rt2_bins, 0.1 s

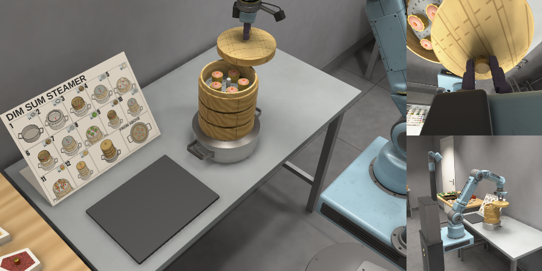R 595 57 355, 0 0 -100, 53 -85 0, 24. Base. Camera -115 978 1085, 49 -51 -70, -72 -70 1

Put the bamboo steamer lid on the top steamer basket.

0 124 146 129 128 128 119 202 128 128 128
